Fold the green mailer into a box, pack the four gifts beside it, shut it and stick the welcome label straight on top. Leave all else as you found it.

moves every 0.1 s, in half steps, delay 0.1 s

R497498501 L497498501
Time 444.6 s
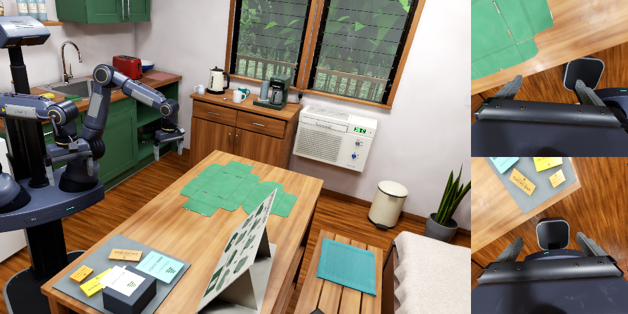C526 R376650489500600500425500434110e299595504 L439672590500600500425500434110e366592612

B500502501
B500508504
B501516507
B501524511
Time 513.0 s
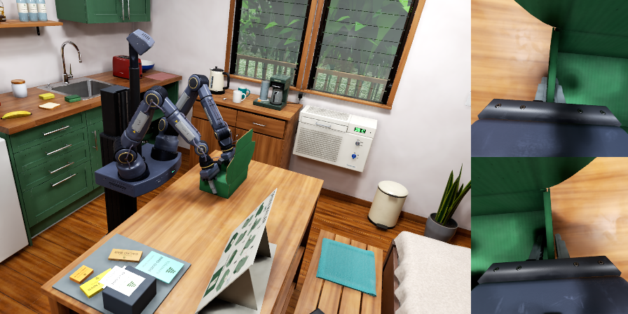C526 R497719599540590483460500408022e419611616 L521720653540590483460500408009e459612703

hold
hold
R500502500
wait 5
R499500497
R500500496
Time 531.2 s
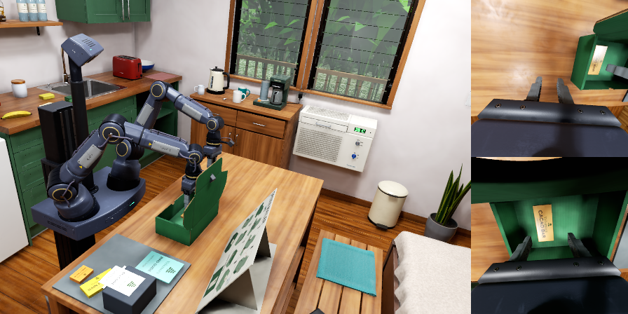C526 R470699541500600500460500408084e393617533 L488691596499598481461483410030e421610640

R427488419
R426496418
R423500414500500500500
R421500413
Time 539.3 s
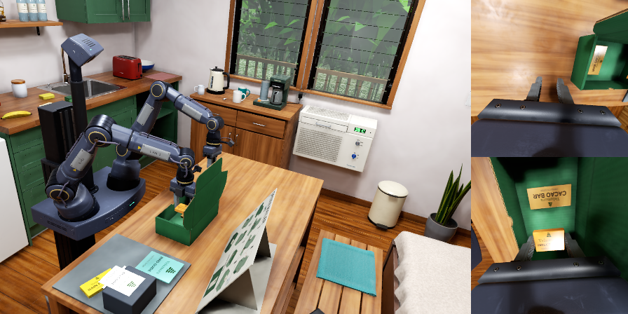C526 R466704530500600499592500460059e393618521 L488690596500598481461483410030e421610640

R500582500
R498580499
R497556501
R496530500
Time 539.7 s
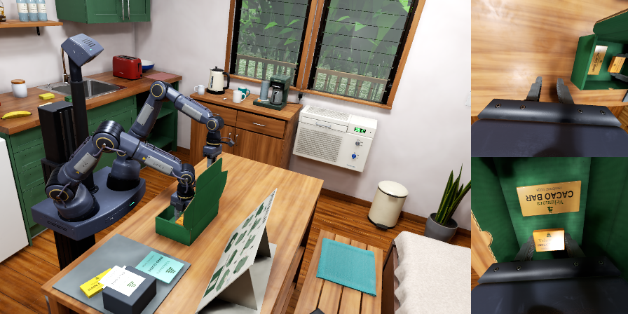C526 R466720530500600500592500460059e398623521 L488691596500598481461483410030e421610640

R497510498
R498504499500500500510
hold
R498498499
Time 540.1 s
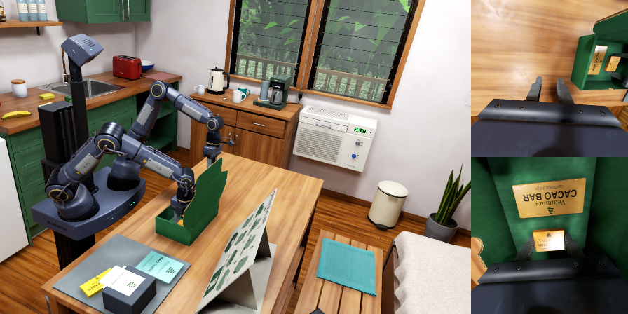C526 R466722530500600500592499460061e399623521 L488691596500598481461483410030e421610640

hold
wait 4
R497498498
hold
hold
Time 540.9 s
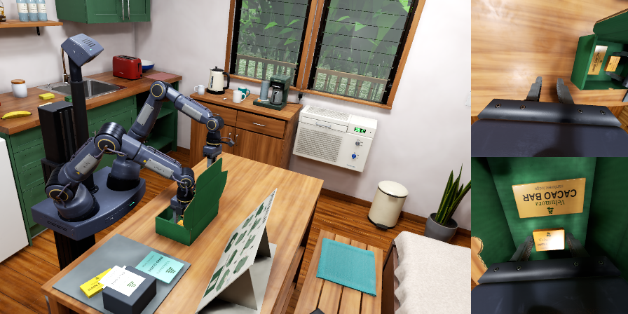C526 R466722530500600500592500460069e399623521 L488691596500598481461483410030e421610640

hold
R497478501
R497452501
R498424499
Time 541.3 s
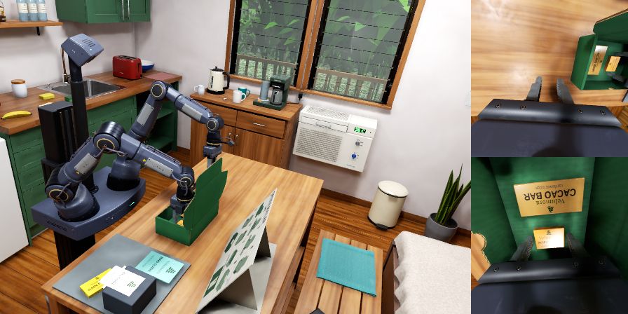C526 R466717530500600500592499460069e397622521 L488691596500598481461483410030e421610640

R495408497500502500540
R492412490500506500540
R486430485500512500540
R479454473500522500531e472482500
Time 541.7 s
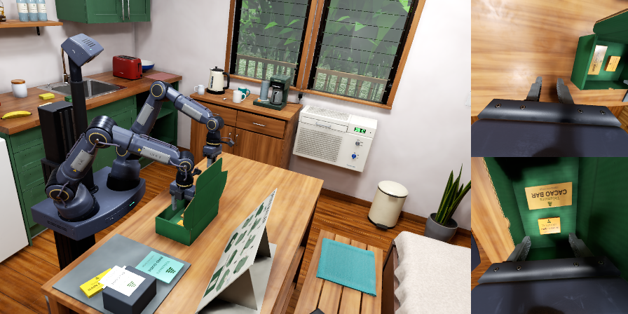C526 R465700528501600500590499456093e390617520 L488691596500598481461483410030e421610640

R472472465502530501500
R467484457502534501500
R465492453500536500500
R465496453500536500500
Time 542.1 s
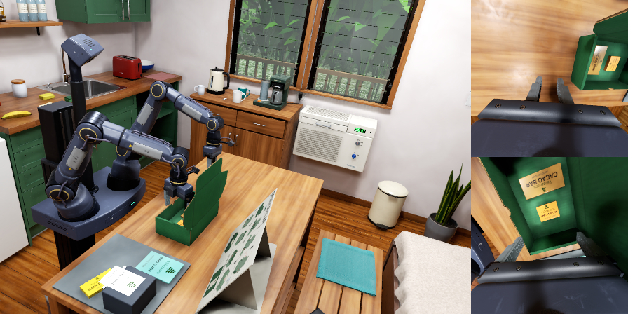C526 R459696519500600500577500436110e384613518 L488690596499598481461483410030e421610640

R466498452500538500500
R466498452500538500500
R465496453500536500500
R465496453500538500500
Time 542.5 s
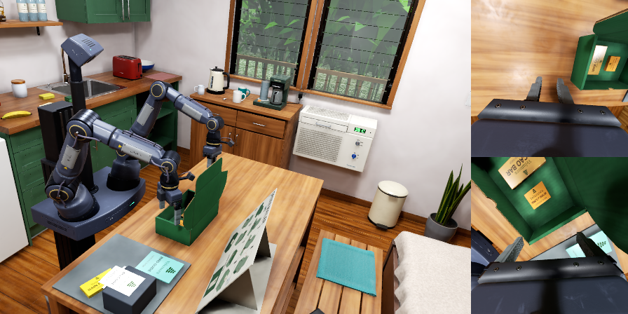C526 R452696509501600500557500418110e378611516 L488690596500598481461483410030e421610640

R468496453500538500500
R475496452499538502500
R482496452499538502500
R491498448500538500500
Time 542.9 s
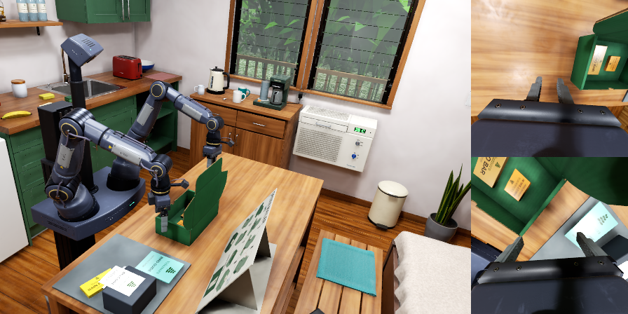C526 R447695499500600500531500405110e375610514 L488690596500598481461483410030e421610640

R500498446500538500500
R507500446500536500500
R511500443500536500500
R510500445500536500500
